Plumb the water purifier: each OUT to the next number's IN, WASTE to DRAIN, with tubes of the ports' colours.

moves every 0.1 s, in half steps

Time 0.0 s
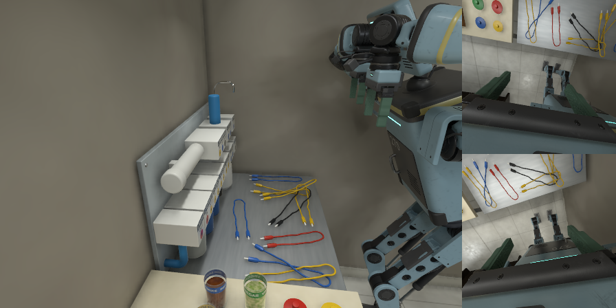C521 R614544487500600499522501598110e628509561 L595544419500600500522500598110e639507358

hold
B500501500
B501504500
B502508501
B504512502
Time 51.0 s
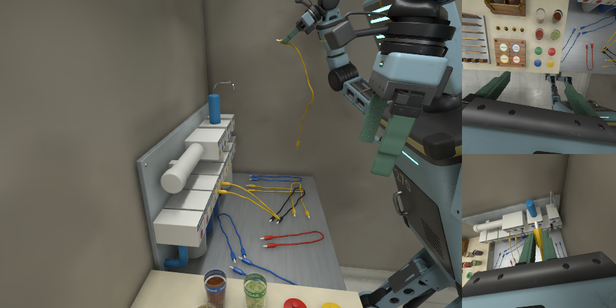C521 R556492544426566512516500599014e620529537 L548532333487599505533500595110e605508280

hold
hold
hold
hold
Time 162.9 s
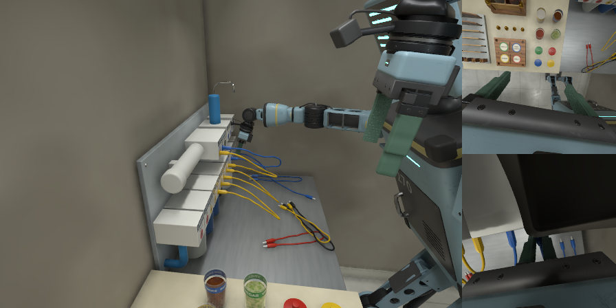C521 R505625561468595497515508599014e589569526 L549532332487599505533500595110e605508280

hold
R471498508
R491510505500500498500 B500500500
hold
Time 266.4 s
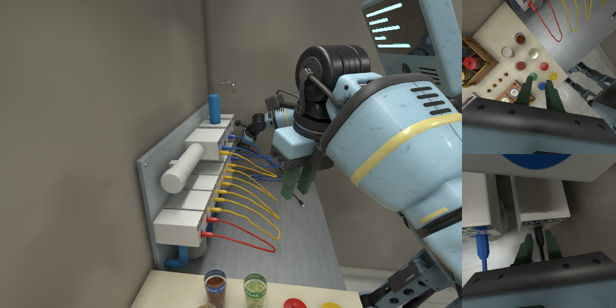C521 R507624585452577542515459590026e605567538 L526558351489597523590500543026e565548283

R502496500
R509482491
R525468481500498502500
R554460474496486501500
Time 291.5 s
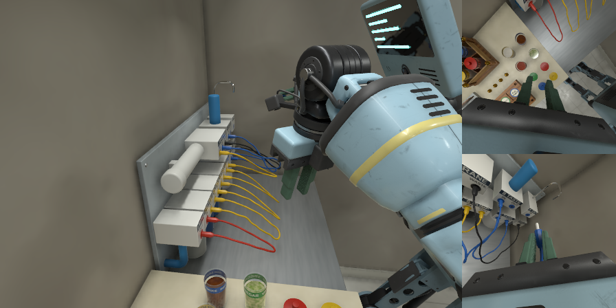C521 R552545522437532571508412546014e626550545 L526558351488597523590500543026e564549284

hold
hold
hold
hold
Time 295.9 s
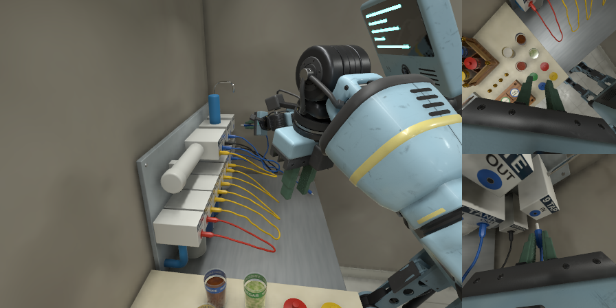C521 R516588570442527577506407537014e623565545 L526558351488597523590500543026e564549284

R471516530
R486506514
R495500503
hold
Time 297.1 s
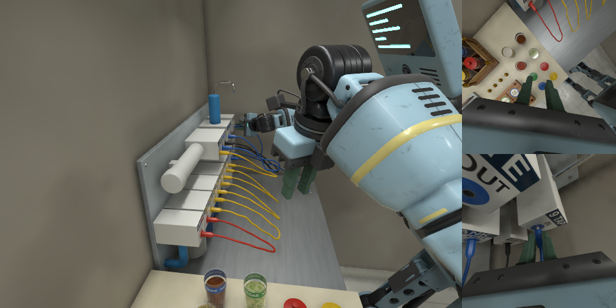C521 R506590576442526577506407535014e613566542 L527558351488597523590500543026e565549284

R461500506
R467500507
R471500506
R487500504
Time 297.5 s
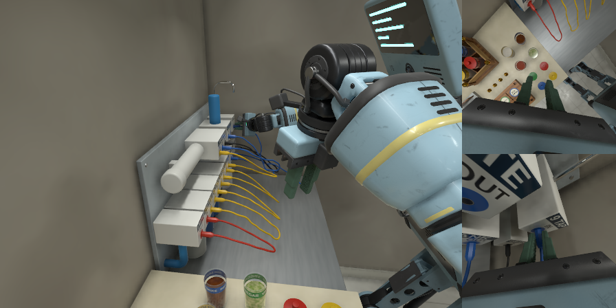C521 R505590576444527578506407536014e611566541 L527557351488597523590501543026e565549284

R502500502
R502500500
R500500498
hold
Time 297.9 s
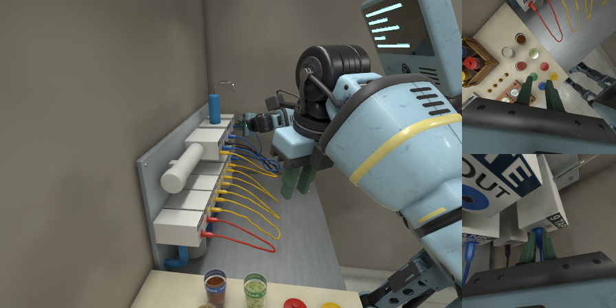C521 R505590576442526578506407535014e612566542 L526558351488597523590500543026e565549284

hold
R500500498500498500513
hold
hold
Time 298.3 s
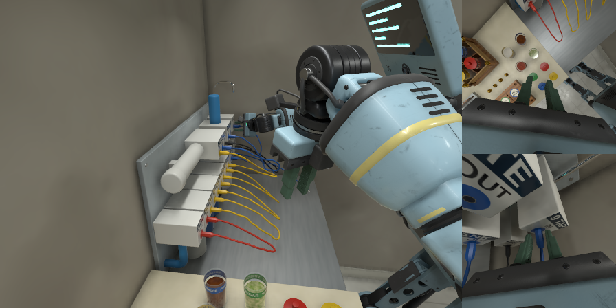C521 R505590576442526577506407535027e613566542 L526558351488597523590500543026e565549284

hold
R502498498
R512494484
R529488468
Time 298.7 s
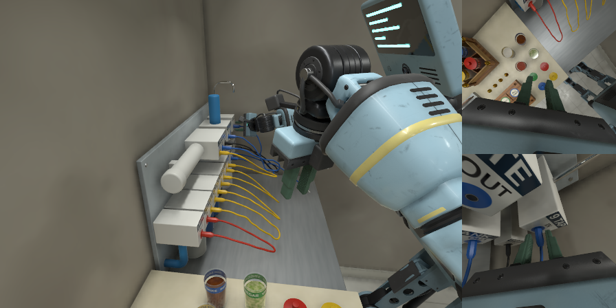C521 R506590574442526577505407535027e614566542 L526558351489597523590500543026e565549284

R551484457494490499500
R567486455486478498500
R580490463480468495500
R586494466477460491500
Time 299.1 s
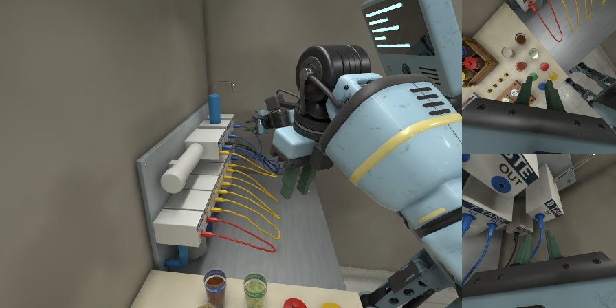C521 R520587565432533565498410543027e632564547 L526558351489597523590500543026e565549284

R588500462476456486500
R587504458478456485500
R588506454481456481500
R588506454483454479500e602508482
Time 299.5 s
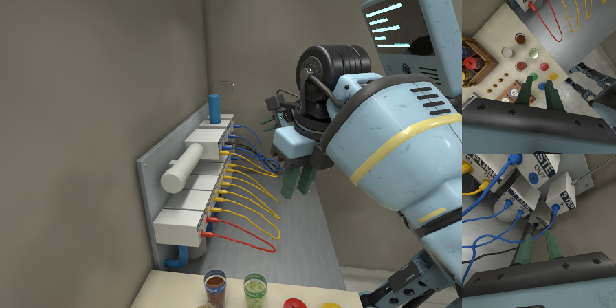C521 R539588557421550535472419552027e659563547 L526558351489597523590500543026e565549284

R590504454485454478500e590512477
R591504455487452476500e578510475
R593504455490452472500e564508477
R594504453494452473500
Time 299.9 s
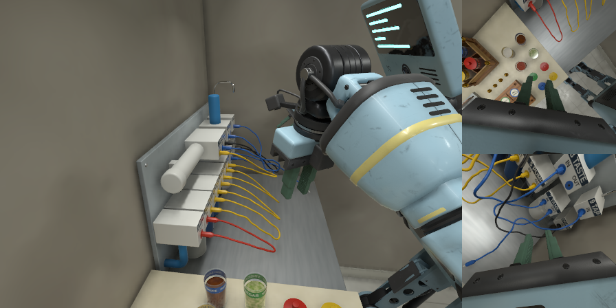C521 R561589546426568500438433542027e679566540 L526558351488597523590500543026e565549284

R591506455498450471500
R589514460500450470500
R580524467504450472500
R569538474508448473500e507502497
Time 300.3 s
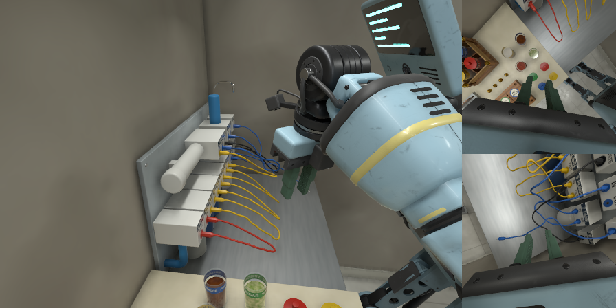C521 R578592538443580480418446517027e683566538 L526558351488597523590500543026e565549284

R555552480512448473500e489502504
R540564486514448474500
R527578492518448476500
R518590499521448479500
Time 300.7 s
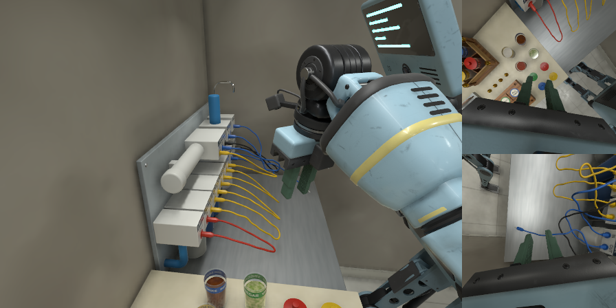C521 R587606535469591472410463478027e680565540 L526558351488597523590500543026e565549284

R512596502525448483500
R508598503526446486500
R507596505526446490500e461502515
R505596507527446494500e462508513
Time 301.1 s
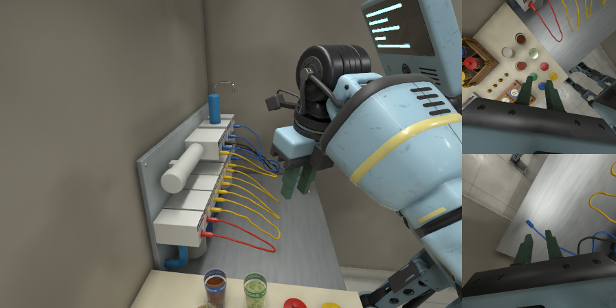C521 R589627535489598483424481438027e672564543 L526558351488597523590500543026e565549284

R503594507529444496500
R503590505529446498500
R501572504522458501500
R499546504514472502500
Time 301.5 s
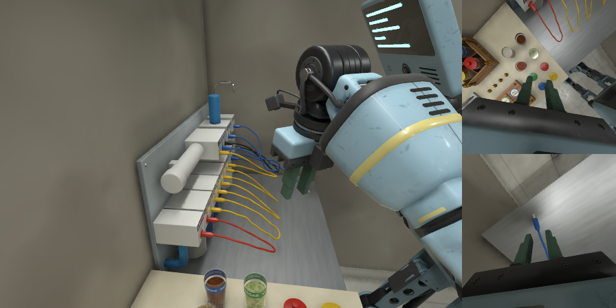C521 R589646537495600500453497412027e664564545 L526558351488597523590500543026e565549284

R500522502508486501500
hold
hold
hold
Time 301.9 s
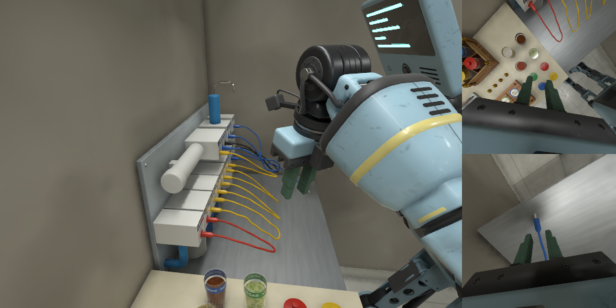C521 R589649537494600503459500409027e663564546 L526558351488597523590500543026e565549284

R497520504501498504500
R495542505503496507500
R495562507503496508500
R495572507503496508500
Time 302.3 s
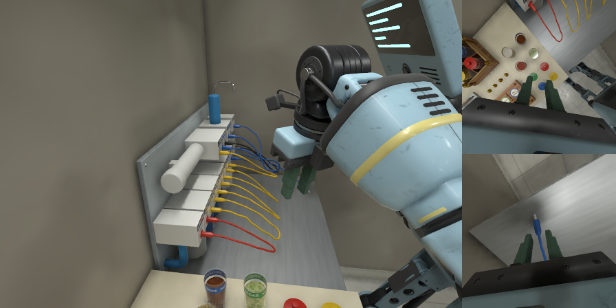C521 R589657538490599504461500408027e661565546 L526558351488597523590500543026e565549284

R501556504501496506500
R506530499
R506510499
R502502498
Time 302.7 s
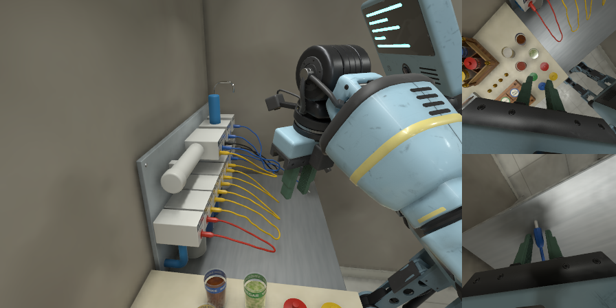C521 R589665538487599505463500407027e658566547 L526558351488597523590500543026e565549284

hold
R500500500502500500474
hold
R500500500500500500500
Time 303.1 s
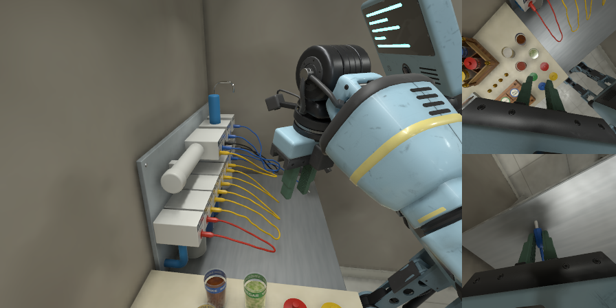C521 R589665538487599506463500407014e658566547 L526558351488597523590500543026e565549284

hold
R500500500
hold
hold
R498476502
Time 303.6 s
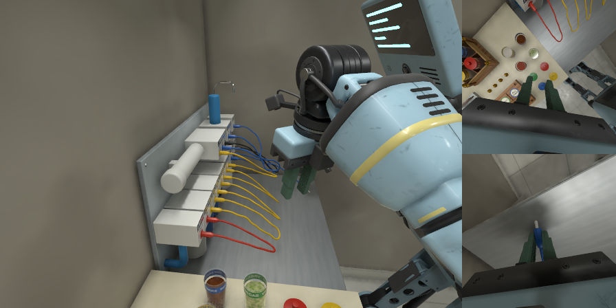C521 R589665538487599505463500407014e658566547 L526558351488597523590500543026e565549284

R493452503500504500500
R487432504499518496500
R483422504497534492500
R479422503494548489500
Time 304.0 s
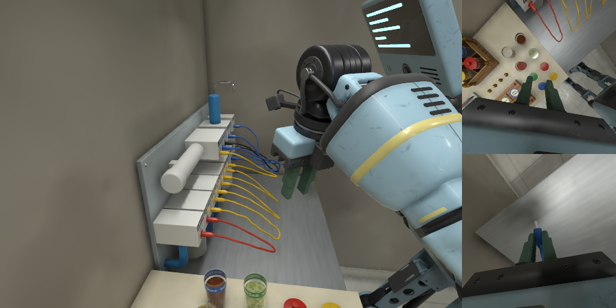C521 R586649539492600505446500416014e661564546 L526558351488597523590500543026e565549284

R478426501492558489500
R478428501490564488500
R478426501490564488500
R478426501487564490500
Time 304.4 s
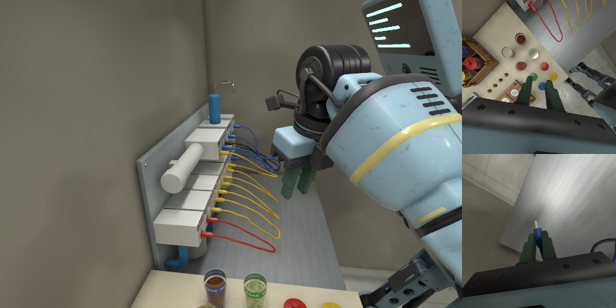C521 R582633539501600498414500449014e657564547 L526558351488597523590500543026e565549284

R476428499487564494500
R474428498486564496500
R472430500486562496500
R467434501484562498500
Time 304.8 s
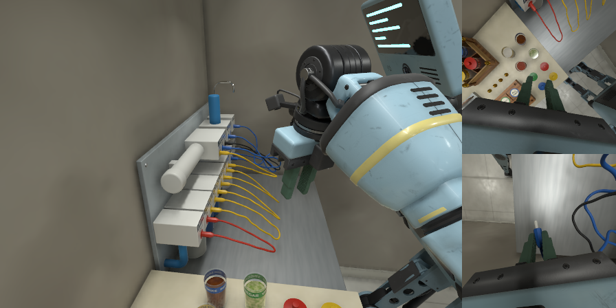C521 R575616539500599485400500501014e652563548 L526558351488597523590500543026e565549284

R462440500484564500500
R453446501486564502500
R447452502487564504500
R439458503487564506500
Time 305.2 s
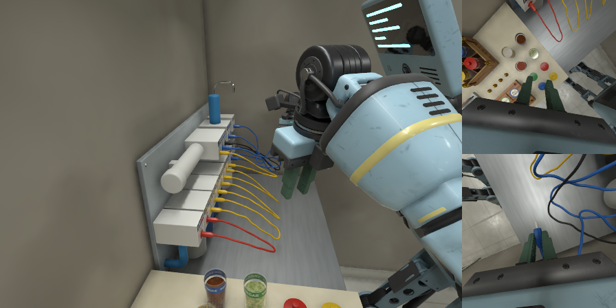C521 R565606539490597477409500542014e648563548 L526558351488597523590500543026e565549284

R433466504487564508500
R426472505488564510500
R422476509490564513500e472490500 Le498500500
R420478511492564513500e472488500
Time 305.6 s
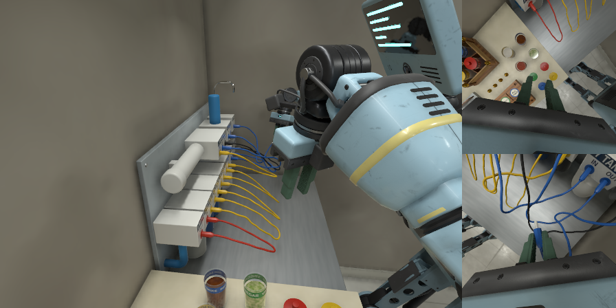C521 R549599540471593477439500579014e642562548 L526557351488597523590500543026e565549284

R418480510494564513500e468492499
R419484512494564513500e466494499 Le500498498
R419478514496564516500
R419476514497564518500
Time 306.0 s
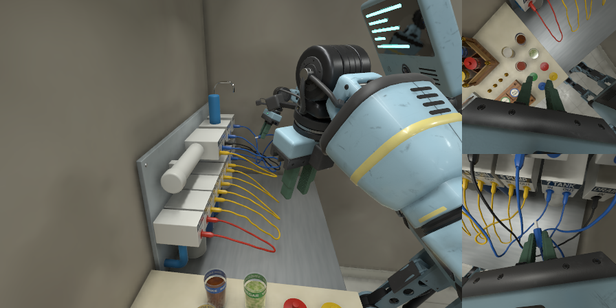C521 R531595543454588492483500599014e634560547 L526558351488597523590500543026e565548284

R419480514500562516500
R419486514500548512500
R419490514501534508500
R432496512501518506500
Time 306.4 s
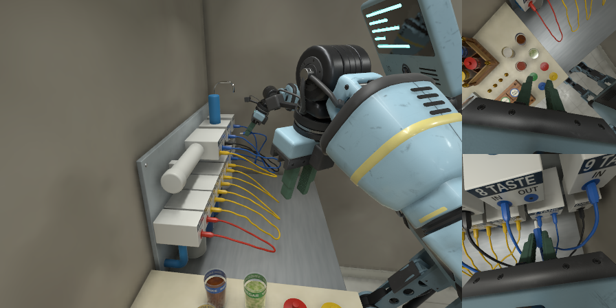C521 R514592546447584507515501599014e621559544 L526558351488597523590500543026e565548284

R452498509502506502500
R477500505
R494500501
hold
hold
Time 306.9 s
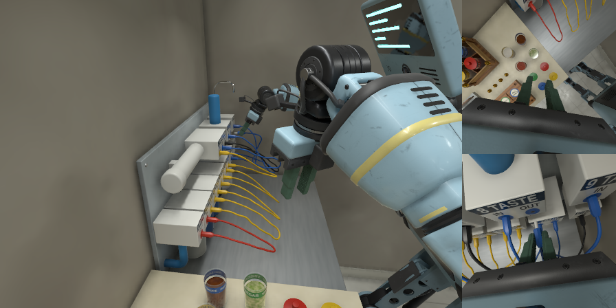C521 R509592547446584509516500599014e615558542 L526558351488597523590500543026e565548284

R488498500
R478496501
R475496502
R475498504
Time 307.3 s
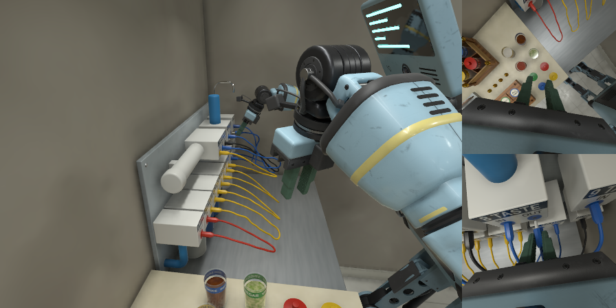C521 R506591547447584508516500599014e611558541 L526558351488597523590500543026e565548284

R473500504
R469500506e472492484
R465500507
R462500509
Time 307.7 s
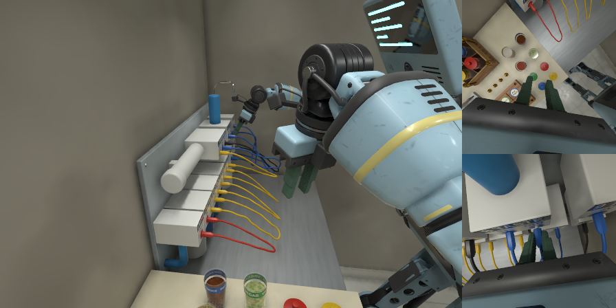C521 R502591548448585508515501599014e605557538 L527557351488596523590501543026e565548283

R462500509
R471500508
R487500506
R502500502
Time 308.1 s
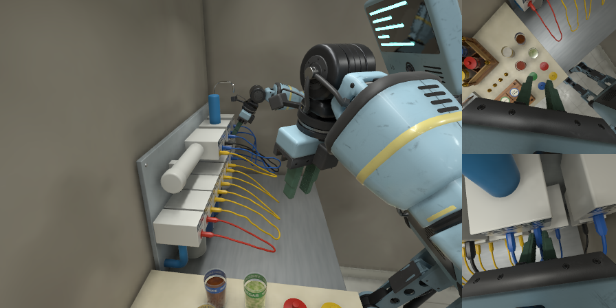C521 R501591548448585508516500599014e605557537 L527558351488597523590501543026e565548283

R504500501
hold
R502498500
hold
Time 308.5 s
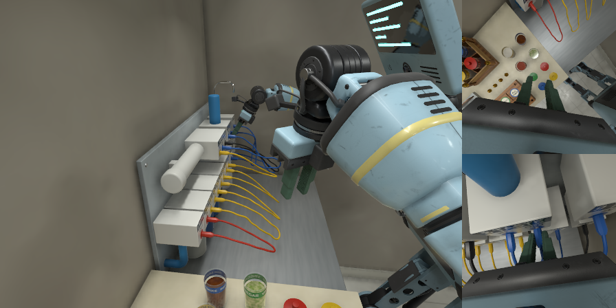C521 R501591548447584508516500599014e606557538 L526558351488597523590500543026e565548283

R500498500
R496498501
R487498504
R475498506
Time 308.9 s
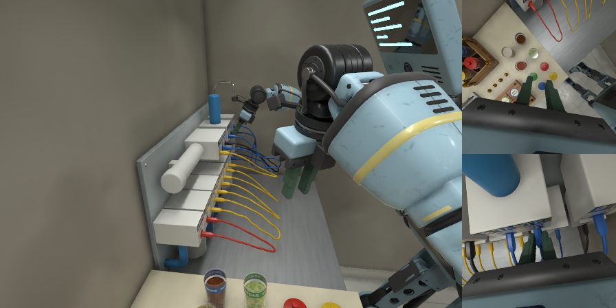C521 R501591548448585508515500599014e605557538 L527558351488597523590501543026e565548283

R462498509
R460500510
R466500509
R483500508
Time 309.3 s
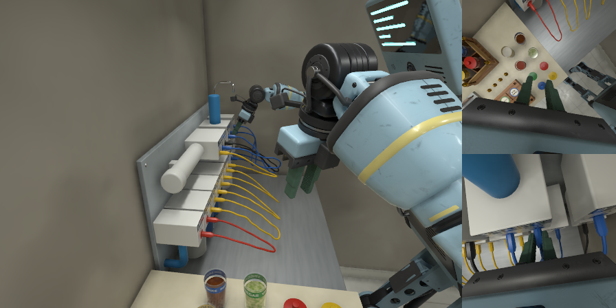C521 R501591548449586507515501599014e603557536 L528557350488597523590501543026e565548283

R501500504
R504500503
hold
hold
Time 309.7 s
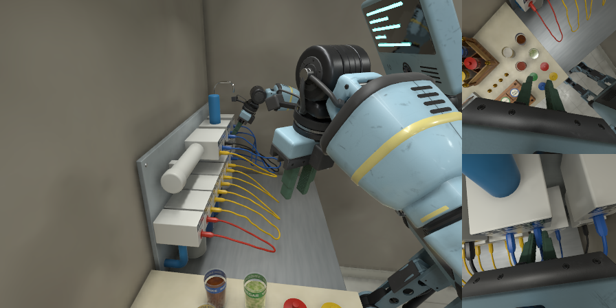C521 R501591548447584508516500599014e606558538 L526558351488597523590500543026e565548283

hold
R500498500500500502513
hold
hold
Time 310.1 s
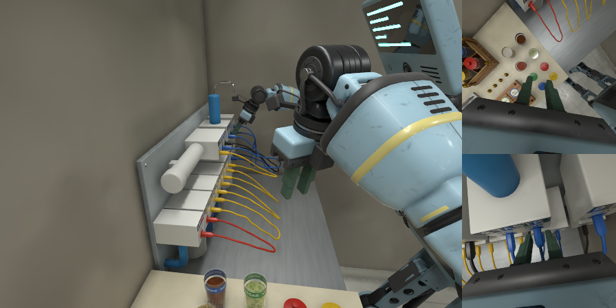C521 R501591548446584508516500599027e606558538 L526558351488597523590500543026e565548283

hold
R502498500
R512482498
R529462496e523482511
R558454490501500496500e548480519
